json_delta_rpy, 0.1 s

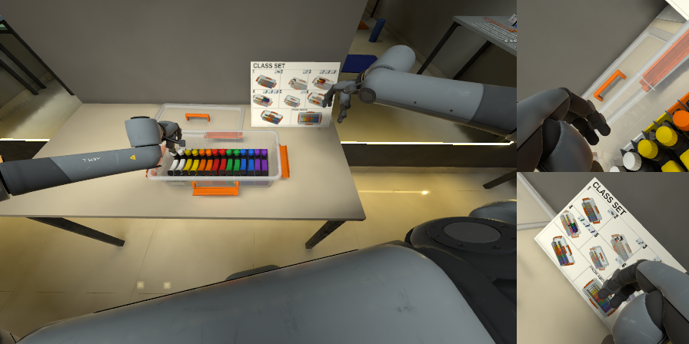R 591 -391 257, 0 0 -100, 100 7 0, 74, tips 17 1 124, 28 92 125, 6 92 125, -13 40 66. L 647 205 155, 14 16 -98, -98 18 -11, 45, tips 16 -16 123, 26 -77 124, 6 -77 125, -13 -40 66. Base. Camera 120 -14 661, 55 -11 -83, -20 -98 0

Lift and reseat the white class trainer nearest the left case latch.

{"left": {"position": {"x": 0.1, "y": 4.5, "z": -2.4}, "rotation": {"roll": 0.0, "pitch": -0.4, "yaw": -0.1}}}
